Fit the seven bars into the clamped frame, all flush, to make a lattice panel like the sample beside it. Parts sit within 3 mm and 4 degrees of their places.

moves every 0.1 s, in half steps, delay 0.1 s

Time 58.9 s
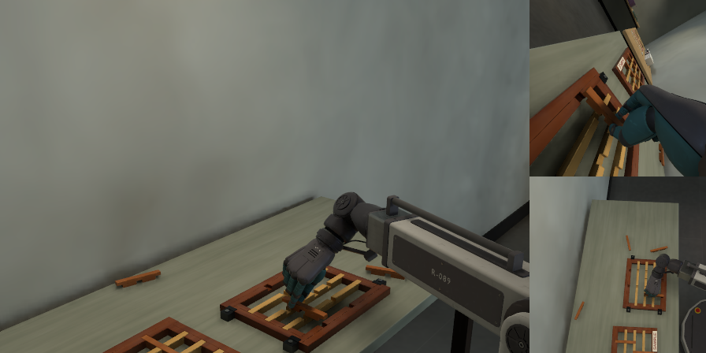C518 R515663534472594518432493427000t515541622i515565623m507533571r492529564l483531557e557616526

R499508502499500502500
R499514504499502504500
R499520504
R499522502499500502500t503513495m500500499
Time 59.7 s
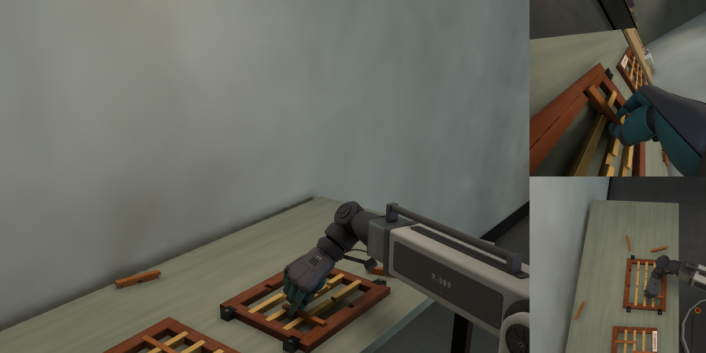C518 R515668535470594517433492426000t516542622i515566623m507533571r492529564l483531557e558621527

R498506499
R499504502499500498500t502512495
hold
R499504502500498500500
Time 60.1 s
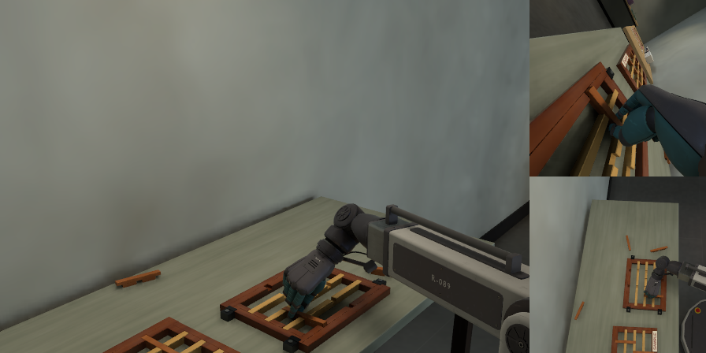C518 R514670534471594517431492428000t516542622i515565623m507533571r492529564l483531557e557622527

hold
hold
Rt501509496i501490498
R499502502t500503499i500497500r500500499l501500500
Rt500499500i500501500r500500501l501500500
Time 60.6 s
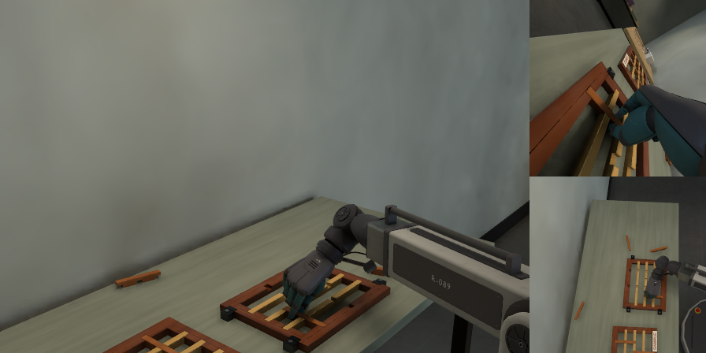C518 R514670534471594517432492427000t516541622i515565623m507533571r492529564l483531557e557622527

R499500502r499500500l500500501
Ri500501500r500500499l499500500
Rt500499500r500500499
Rt500497500i500503500
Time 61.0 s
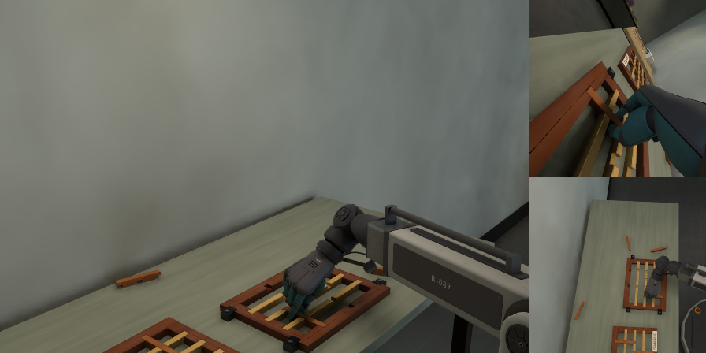C518 R515670535471594517432492427000t516540622i515567623m507533570r492529565l483531557e557622527

Rt500491500i500507500m500500504r500500503l500500502
Rt500488500i500507500m500501506l501499506
Rt500489500m500502511r499501509l500500510
Ri500501500m500502507r499501504l500501509
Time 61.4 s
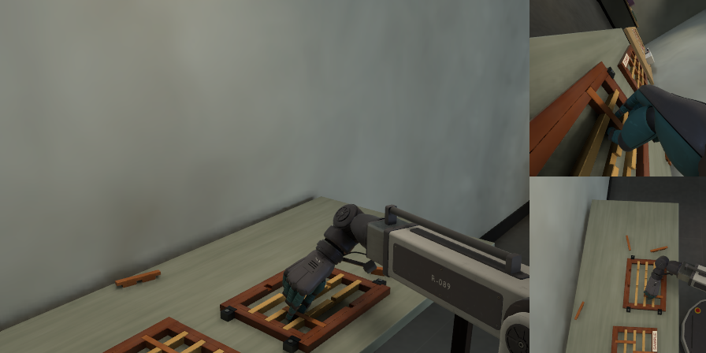C518 R515670535471594517432492427007t516532622i515573623m507533574r492529567l482531559e557622527

R500492500i500499500m499502505r499501503
R499480502i500498500m499501503r500501503l500502505
R500466508500502500500i500497500m500501503r500501503l500501504
R498452524500508500500i500497500m500501503r500501503
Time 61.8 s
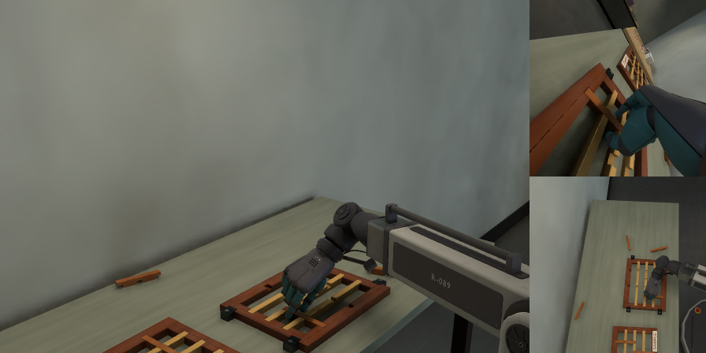C518 R515668535471594517432492427014t515526622i515574623m506535582r492530574l482532567e557621527

R498452547500518500500i500497500r500500502
R497462576500528500500m500500502
R500476595500534500500
R504488602502538501500m500500502l501500501
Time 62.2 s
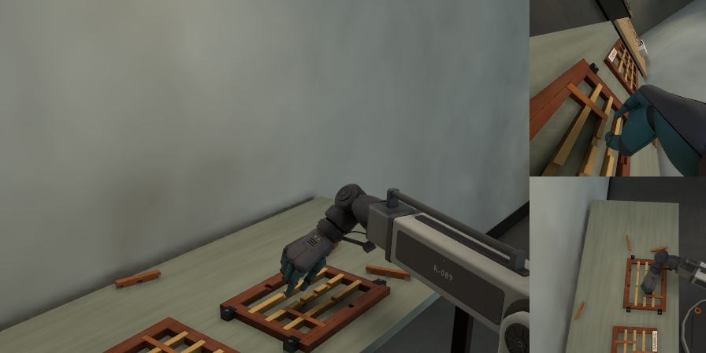C518 R514659544474594520424492436013t515525622i515570623m506536585r492531578l482532570e558613532

R510498604502540501500
R515500607502540501500
R522502607502538499500
R526502606504538499500
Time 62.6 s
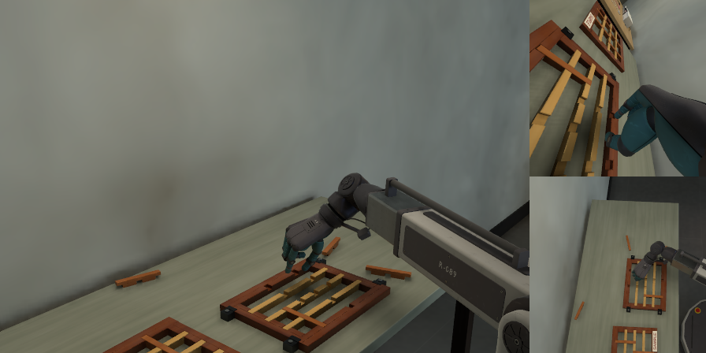C518 R516657566480594527409492459013t515525622i515570623m506536587r492531578l482532570e560612544

R530502605504540499500
R535502604502540499500
R539502603502540499500
R542502600502538499500
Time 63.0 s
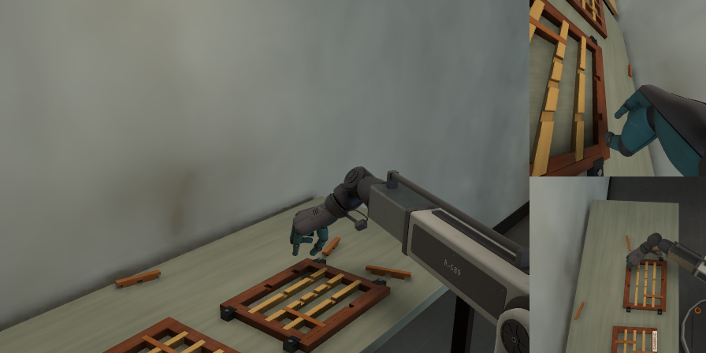C518 R523657588489594532401493486013t515525622i515570623m506536587r492531578l482532570e564611556

R548502600502538499500
R551502596502538499500
R556506593504538499500
R556512587504536499500
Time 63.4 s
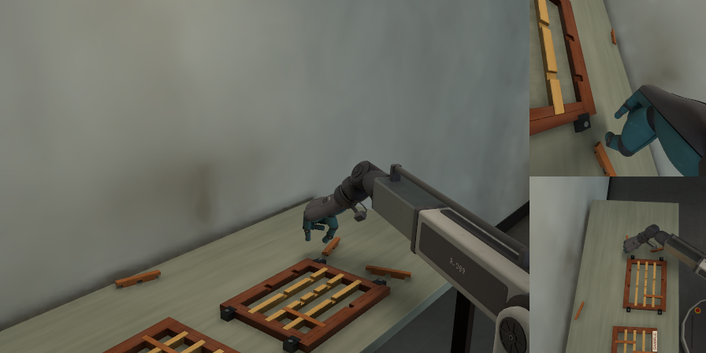C518 R533657609499594534401494513013t515525622i515570623m506536587r492531578l482532570e569611568

R554516578502534499500
R546520562501528498500
R536520545501520498500
R525518529502514499500
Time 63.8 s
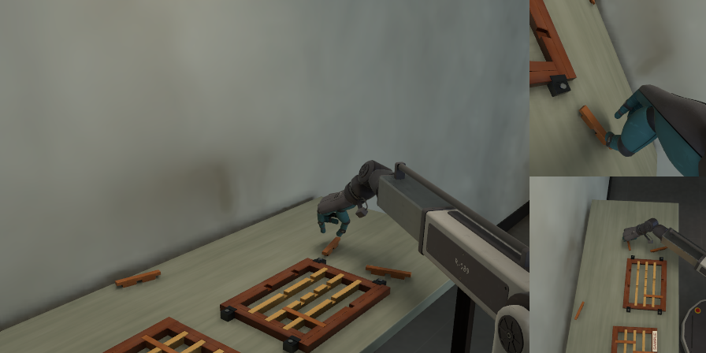C518 R544660625507594534407494536013t515525622i515570623m506536587r492531578l482532570e574614577

R514512518502508499500
hold
hold
R498502499
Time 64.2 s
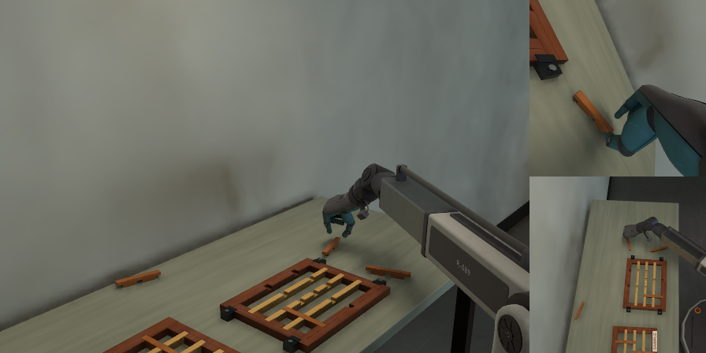C518 R548662630510593534409494542013t515525622i515570623m506536587r492531578l482532570e575616580

hold
hold
hold
R498504499
R496508499
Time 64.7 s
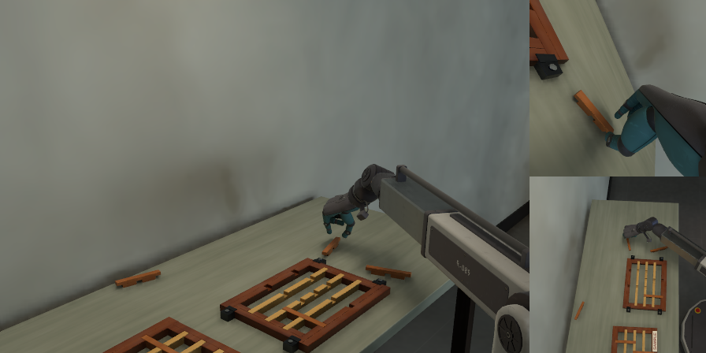C518 R547663630510593535409494542013t515525622i515570623m506536587r492531578l482532570e575616580

R494510498
R496512499
R498512499
R498512501
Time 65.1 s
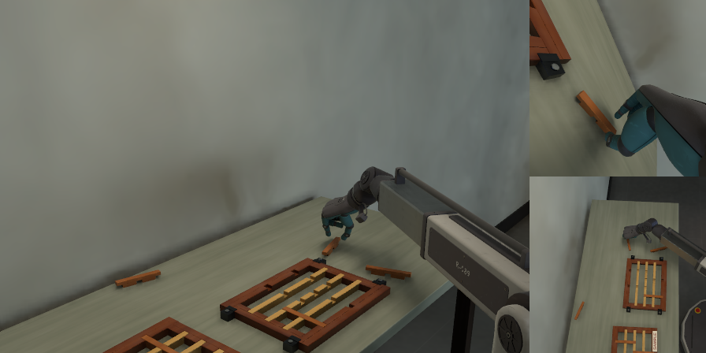C518 R547665629510593535409494542013t515525622i515570623m506536587r492531578l482532570e575618579

R498512501t500504500i500496500
R498512499t500505500i500494500
R500510500t499505500i500494499
R500512500t499505500i500495499
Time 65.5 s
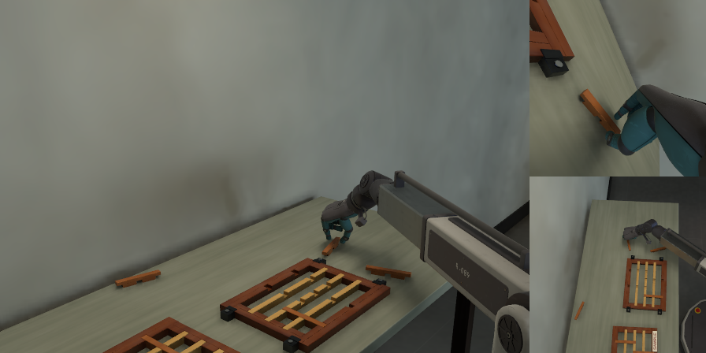C518 R547667630510593535409494542008t516528622i515567623m506536587r492531578l482532570e574620579

R500512500t500504500i500498500
R498510499t500505500i500501500
R498506501t500505500
Rt500504500i500498500
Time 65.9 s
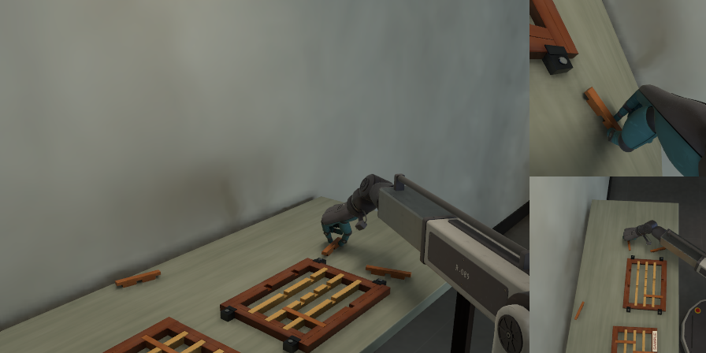C518 R547669629510593535409494542001t515534622i516563622m506536587r492531578l482532570e575622579

R500500500t500505500i501496499
Rt500501500i500499500
Rt501506497i501495499m500500499r500500499l500500499
Rt501511495i501489498m500498496r500499496l501500497
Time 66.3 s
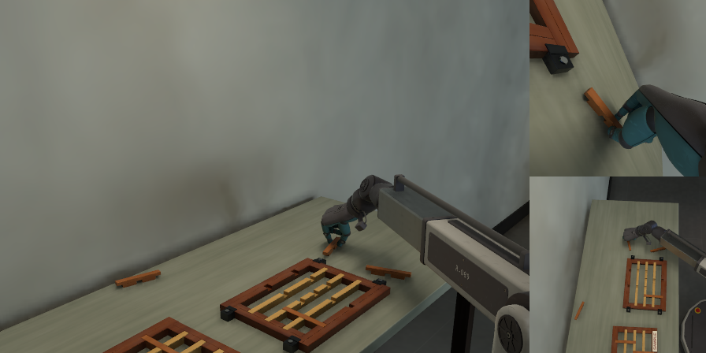C518 R547670629510593535409494542000t515537623i516563622m506536587r492531578l482532570e575622579

Rt501513494i502486496m500498496l502499496
Rm500498496r500499496l502499496
Rt501513495m500498496r500499496l502500496
Rt502513495i502487497m500498496r500499496l501499496
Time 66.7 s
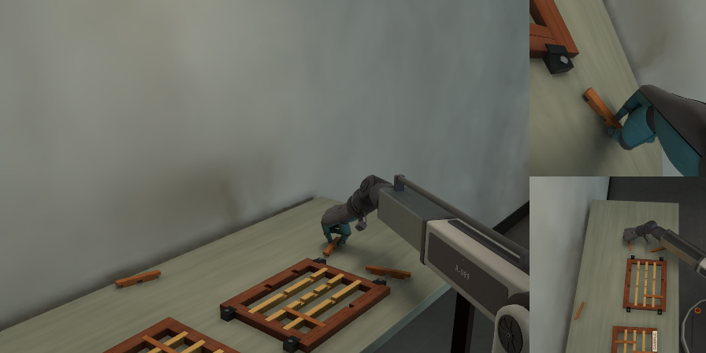C518 R547670629510593535409494542000t515538621i516562622m506535583r492530575l483531566e575622579

R499498502m500499496r500499496l501499496
R499486502m500499496r500499496l501499496
R497470497m501499496r500499496
R485456488500492500500i502488497m501499496r500499496
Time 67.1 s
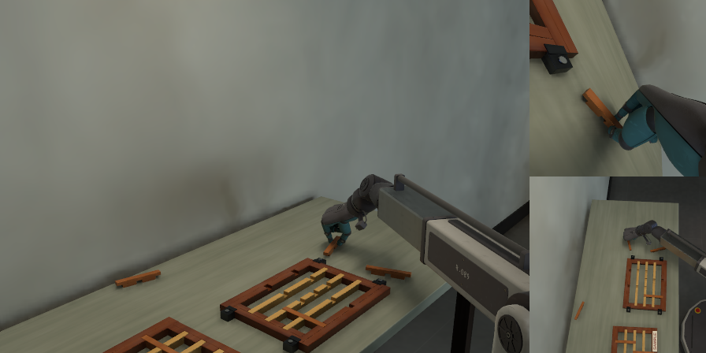C518 R547669630510593535409494542000t515537622i516561622m506533579r492529570l484530561e575621580

R469452477500484500500m500499496r500499496l500501499
R450458462498474499500m500499496l500501499
R440472447498468499500
R433484439498464501500m500500497r499501498l500501499
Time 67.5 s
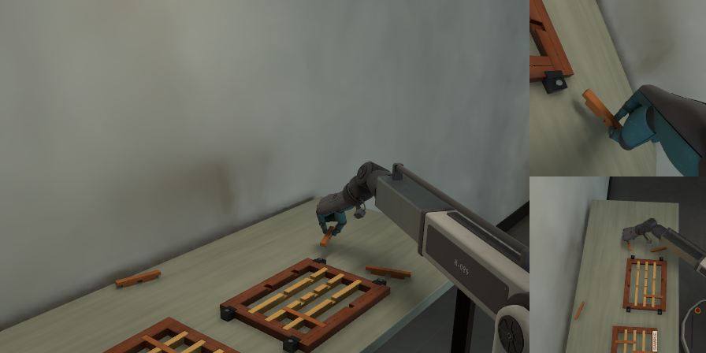C518 R541660625506593535405494532000t515537622i516561622m507532574r492528566l483530558e572613577

R434494435498462501500
R439500432498460501500
R442500431498460501500m500501498r500501498
R446502430498462501500
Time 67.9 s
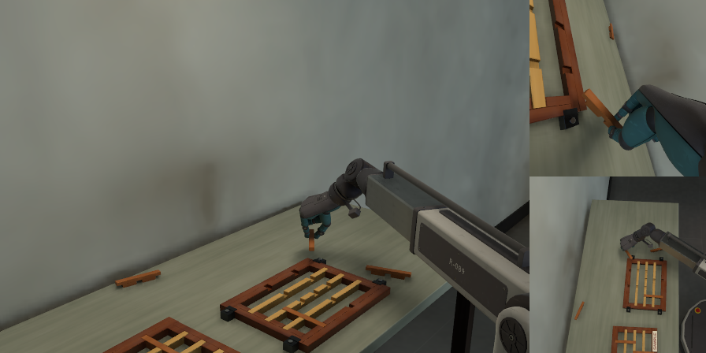C518 R526657609495594535400494502000t515537622i516561622m507532571r492528565l483531557e563611570

R448502429498462501500
R453502426498460499500
R458500425498460499500
R462500426496462501500
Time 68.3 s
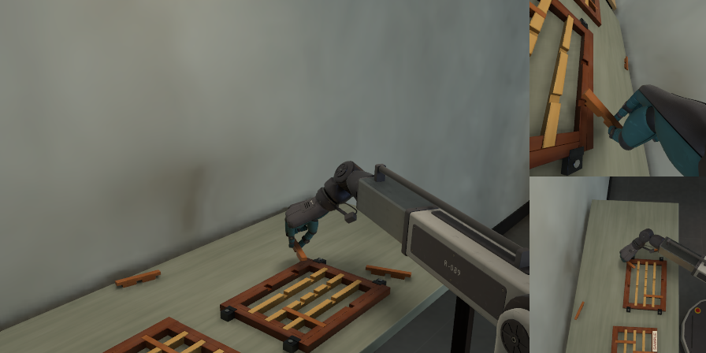C518 R516657596487594532403494478000t515537622i516561622m507533570r492529564l483531557e558611566

R466502425496462501500
R468504423496462499500
R472508424498462499500
R478514428498462499500
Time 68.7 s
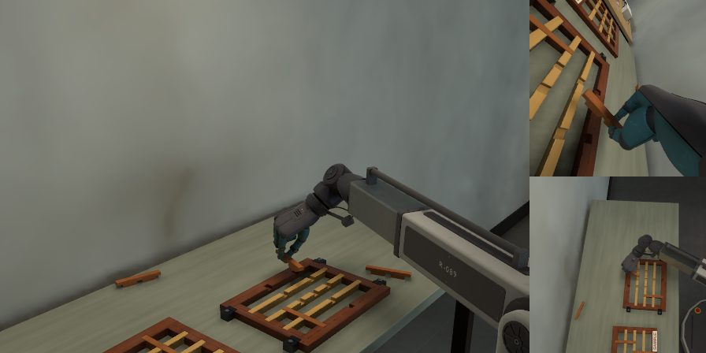C518 R509657579479594526412494452000t515537622i516561622m507533570r492529564l483531557e552611560

R482518433496464499500
R486520443496470499500
R491520456498476499500
R496518470498484499500
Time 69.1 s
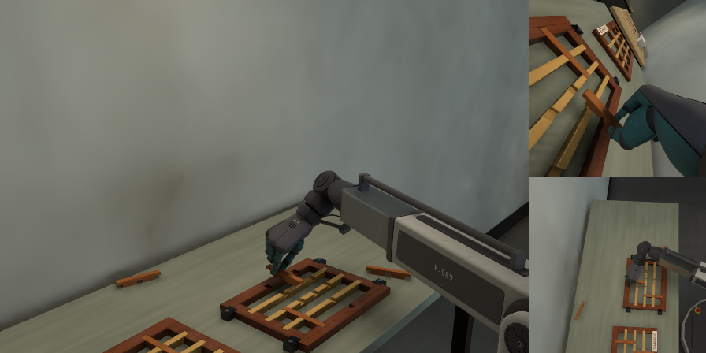C518 R505660565474595520427494432000t515537622i516561622m507533570r492529564l483531557e547614555

R496514482498490499500
hold
R500504500
hold
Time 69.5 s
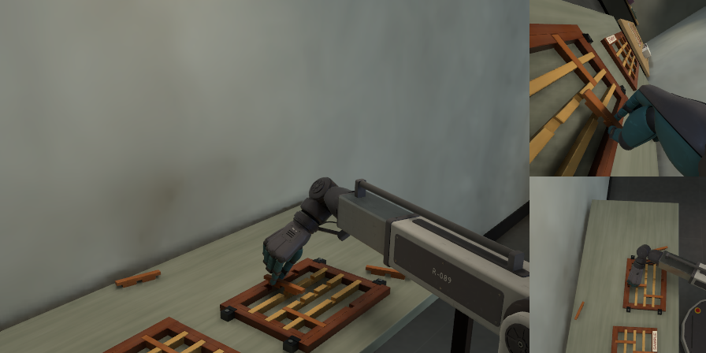C518 R504663560472595517433494426000t515537622i516561622m507533570r492529564l483531557e546616553

hold
R498504499501502502500
R499510498503502505500
R499516498
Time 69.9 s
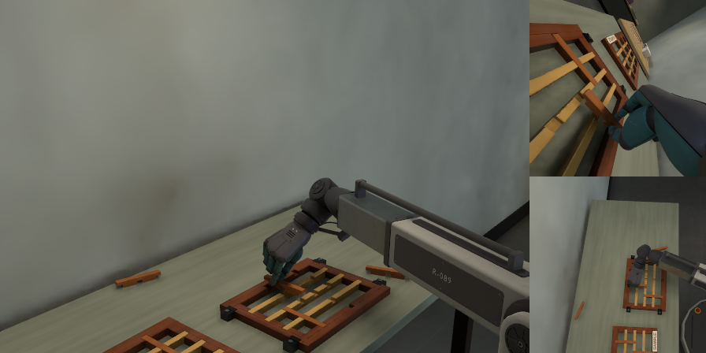C518 R504664560472594517433493426000t515537622i516561622m507533570r492529564l483531557e546617553

R500520500
R499518502500498500500
R501514502
R500512500501502498500
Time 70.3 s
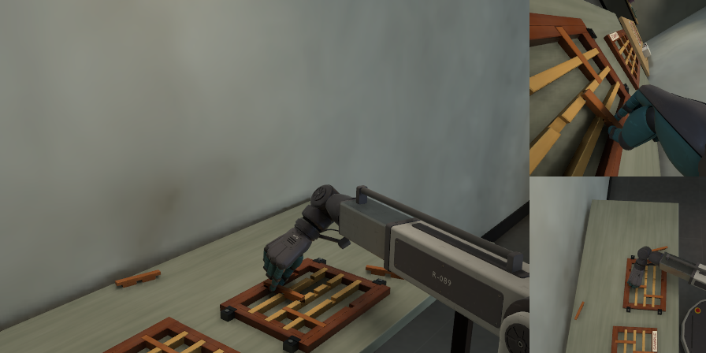C518 R504667560471594518433493426000t515537622i516561622m507533570r492529564l483531557e546620552

R497510497499506498500
R496508499t503514495
R499504502498498499500
hold
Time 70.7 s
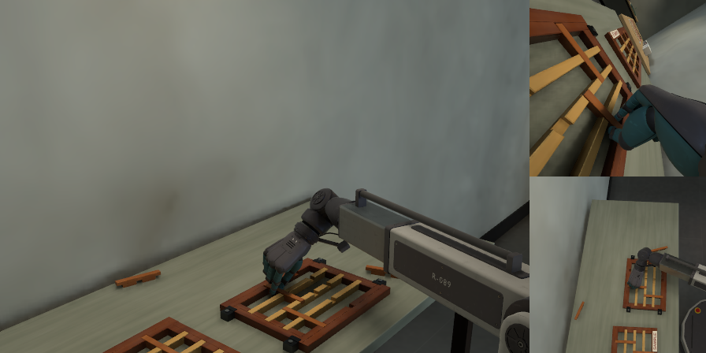C518 R504669560472594518431493428000t515537622i516560622m507533570r492529564l483531557e546622551

hold
hold
R499502502t501507498i500495499r500500499
R499504502t499500500i500501500r499500500
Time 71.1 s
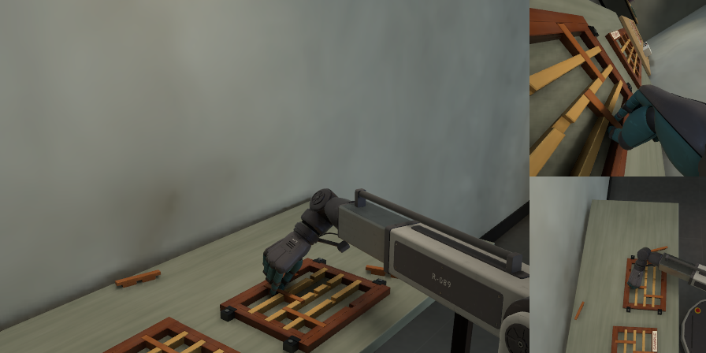C518 R504670560472594517432493427000t516537622i516560622m507533570r492529564l483531557e546622552

Rt500499500r499500500
R499500502r500500499
Rt500499500i500499500r501500500
Ri500501500
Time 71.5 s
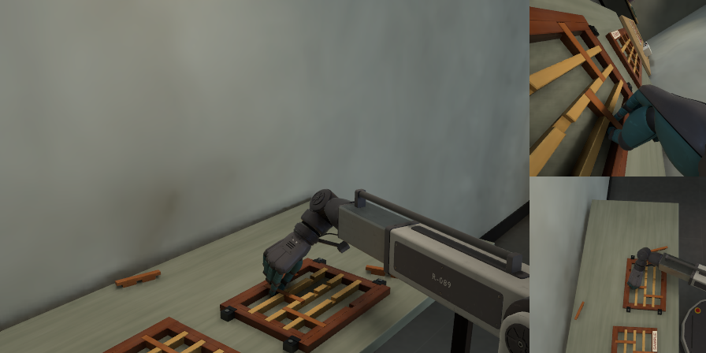C518 R504670560472594517432493427000t515535622i516562622m507533570r492529565l483531557e546622552

Rt500495500i499504501m500500501l500500501
Rt500492500i499508501m500500503r499500504l500500502
Rt500491500m500502511r499501509l500500505
Rm500501507l500500509
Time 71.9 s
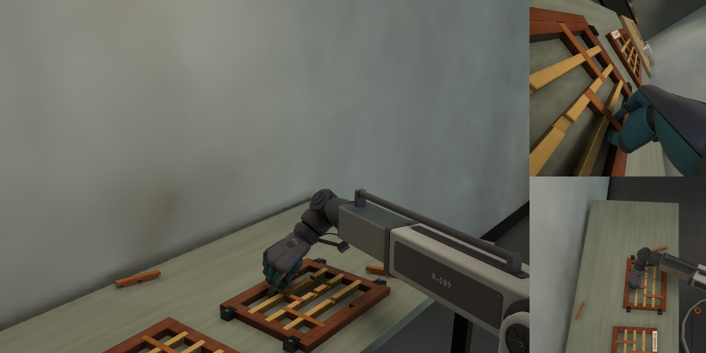C518 R504670560472594517432493427007t515529622i515568623m507533572r492529567l483531558e546622552

Ri500501500m499502510r499502508l499501507
Rm499502507l499501507
R500494500m499502507l500501505
R500482500m500501503r500501501l500501504
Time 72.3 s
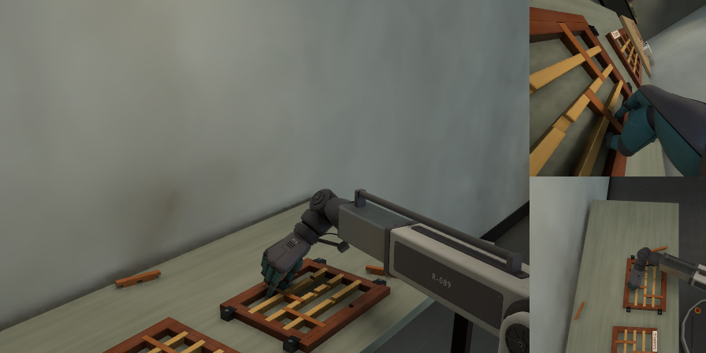C518 R504670560472594517432493427013t515525622i515570623m506535584r491531577l482532568e546622552

R495466503499502498500m500501502
R485452510497510497500
R471450517495520495500l500500501
R459460522492530492500
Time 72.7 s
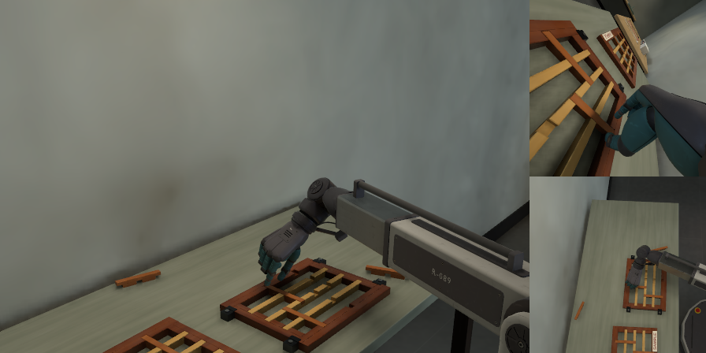C518 R502662561474595517429493430014t515525622i515570623m506536587r491532578l482533570e545616552

R452476525490534491500
R448488524489536493500
R446496523487538495500
R447500521487538495500
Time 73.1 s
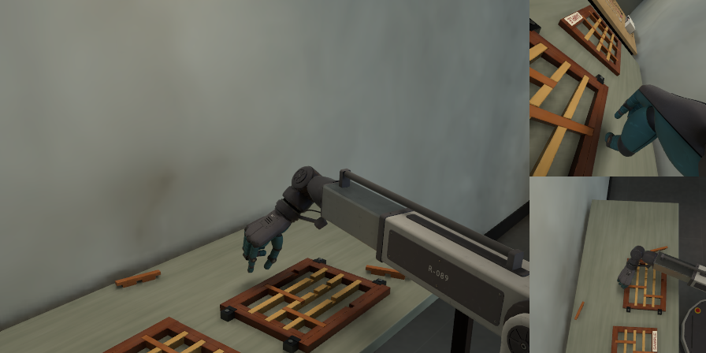C518 R492657566484598515413494451014t515525622i515570623m506536587r491532578l482532570e536610554

R447500521489536495500
R445500519488536497500
R446500517486538496500
R446500517486538498500
